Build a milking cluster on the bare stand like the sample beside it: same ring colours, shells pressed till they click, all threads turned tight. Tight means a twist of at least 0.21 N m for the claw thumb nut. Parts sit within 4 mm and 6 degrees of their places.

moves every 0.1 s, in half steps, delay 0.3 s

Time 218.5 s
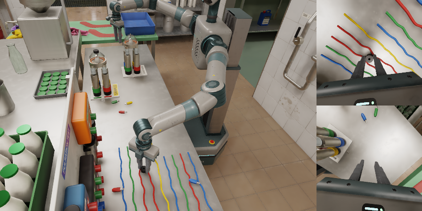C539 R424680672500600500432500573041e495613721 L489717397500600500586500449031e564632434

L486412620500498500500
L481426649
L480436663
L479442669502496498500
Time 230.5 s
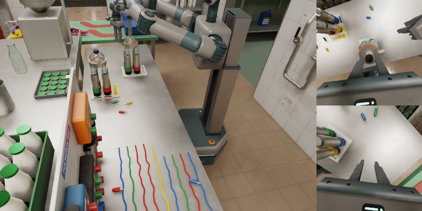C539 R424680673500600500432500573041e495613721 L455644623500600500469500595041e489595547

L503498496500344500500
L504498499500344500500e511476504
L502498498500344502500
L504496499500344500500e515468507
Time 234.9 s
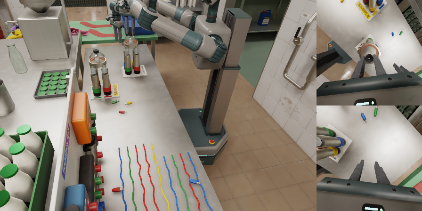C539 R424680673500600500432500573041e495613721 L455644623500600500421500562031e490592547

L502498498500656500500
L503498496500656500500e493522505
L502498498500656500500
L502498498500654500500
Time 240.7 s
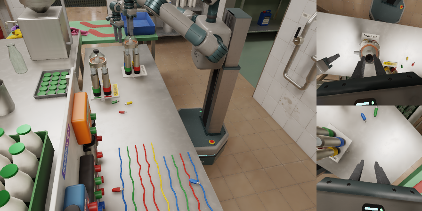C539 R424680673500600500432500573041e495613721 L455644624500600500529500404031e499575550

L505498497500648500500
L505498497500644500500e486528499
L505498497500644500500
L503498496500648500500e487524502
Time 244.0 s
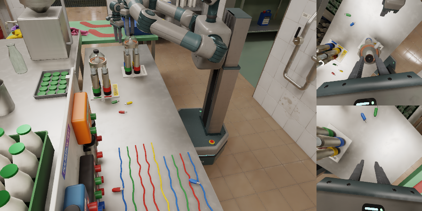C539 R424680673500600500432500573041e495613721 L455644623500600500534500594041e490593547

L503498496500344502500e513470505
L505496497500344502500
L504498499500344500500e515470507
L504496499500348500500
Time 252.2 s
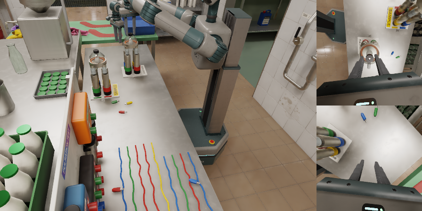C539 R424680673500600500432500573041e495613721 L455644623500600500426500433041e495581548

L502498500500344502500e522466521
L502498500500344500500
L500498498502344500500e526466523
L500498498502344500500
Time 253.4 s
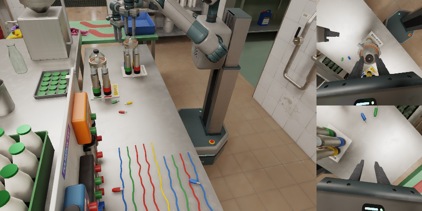C539 R424680673500600500432500573041e495613721 L455644624500600500592500461041e505568555

hold
hold
hold
L502498498500520500494e485520495
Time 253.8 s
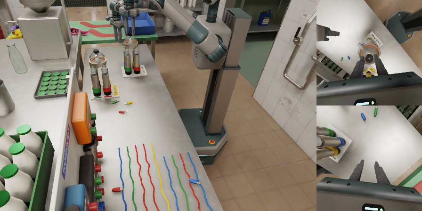C539 R424680673500600500432500573041e495613721 L455644624500600500592500461030e505567555

L502498498500562500500
L504498499500602500500
L505498497500628500500
L505498497500638500500
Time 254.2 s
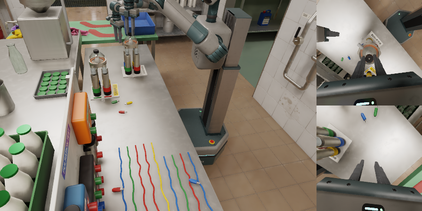C539 R424680673500600500432500573041e495613721 L455644624500600500584500446030e504569554

L505498497500642500500e470544486
L503498496500644498500
L503498496500644498500e477540491
L503498496500644500500
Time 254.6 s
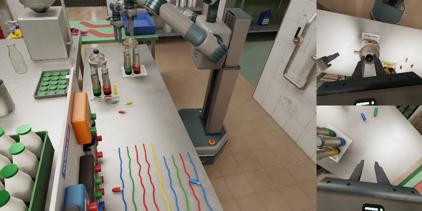C539 R424680673500600500432500573041e495613721 L455644623500600500525500403030e499576550

L503498496500642500500
L503498496500642500500e482532498
L503498496500640498500e485526501
L503498496500640500500
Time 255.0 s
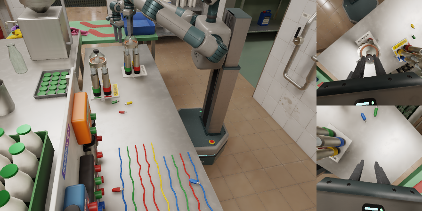C539 R424680673500600500432500573041e495613721 L455644623500600500448500414030e495581548

L503498496500640500500e485528503
L503498496500642500500
L501498496500642500500
L500498498498644500500e486534507
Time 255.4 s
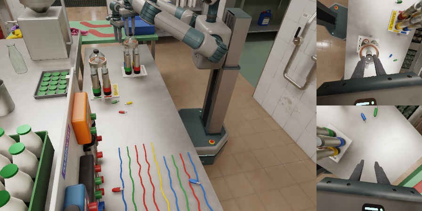C539 R424680673500600500432500573041e495613721 L455644623500600500406500465030e493585547

L500498498498644500500
L502498498498644500500e490526510
L502498498500644500500
L502498498500642500500
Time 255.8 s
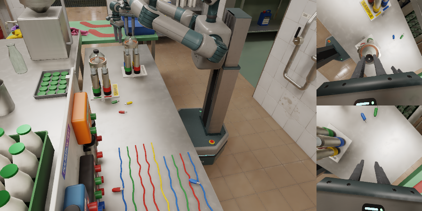C539 R424680673500600500432500573041e495613721 L455644623500600500414500551030e491590547

L502498498500642500500e490526508
L502498498500638500500
L502498498500630500500
L502498498500616500500e494518511
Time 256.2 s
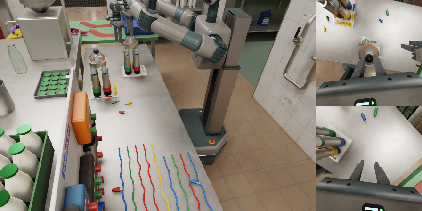C539 R424680673500600500432500573041e495613721 L455644623500600500475500597030e489594547

L502498498500600500500
L502498498500584502500
L502500498500568500500
L504500499498552500500
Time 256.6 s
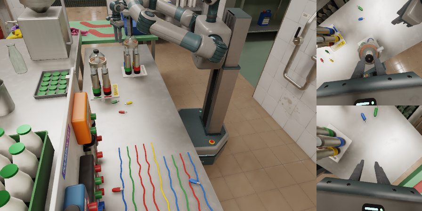C539 R424680673500600500432500573041e495613721 L455644623500600500531500595030e488597547

L504500499498534500500
L502498498500500500500
hold
hold
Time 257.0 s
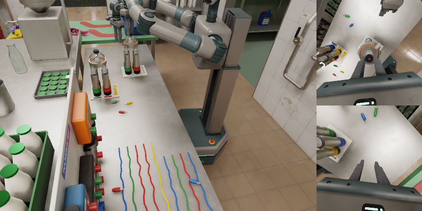C539 R424680673500600500432500573041e495613721 L455644623500600500559500581030e488598548

hold
hold
L502498498502498500500
L502498498502484500500
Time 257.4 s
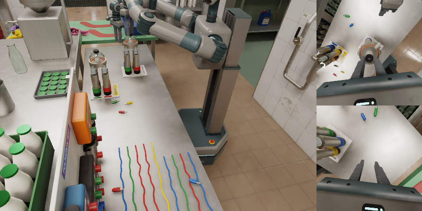C539 R424680673500600500432500573041e495613721 L455644623500600500555500584030e488598548

L503498496502470500510
L503498496502472500500
L503496496500482500500
hold
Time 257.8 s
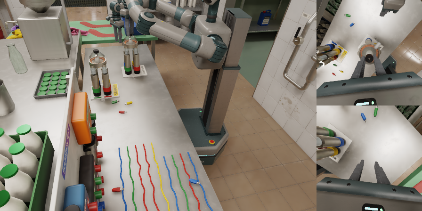C539 R424680673500600500432500573041e495613721 L455644623500600500547500588041e488598548

L502494498
L502482498e509478506
L505464493e516458501
L512442470e520444480
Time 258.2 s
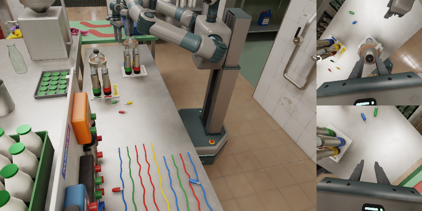C539 R424680673500600500432500573041e495613721 L455644623500600500542500591040e488598548

L520430441e520446449
L529440408e522446411
L537462387502500500540e518460389
L535480395500500500540e517476393
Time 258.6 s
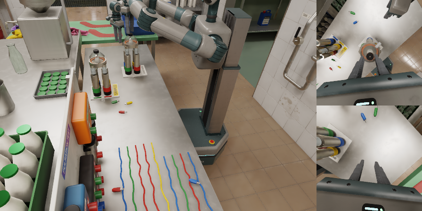C539 R424680673500600500432500573041e495613721 L456636618500600500542500591040e491590545

L529490418500500500530e512492419
L518496451
hold
hold
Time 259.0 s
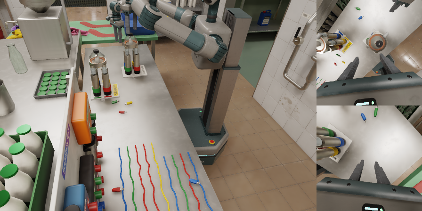C539 R424680672500600500432500573041e495613721 L460632604499600501542500591085e494585528

hold
hold
hold
hold
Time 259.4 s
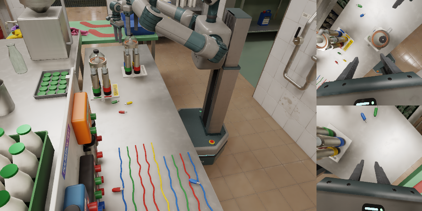C539 R424680673500600500432500573041e495613721 L461632601500600500542500591085e494585525

hold
hold
hold
hold
hold
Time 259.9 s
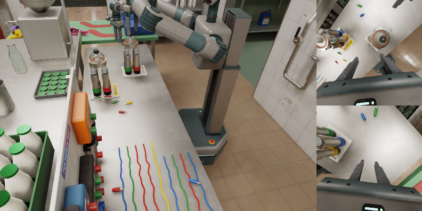C539 R424680673500600500432500573041e495613721 L461632601500600500542500591085e494585525

hold
hold
hold
hold
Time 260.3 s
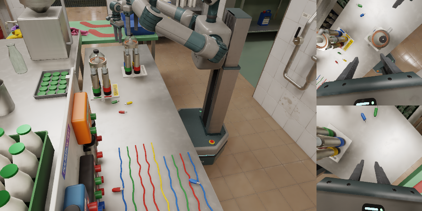C539 R424680673500600500432500573041e495613721 L461632601500600500542500591085e494585525

done
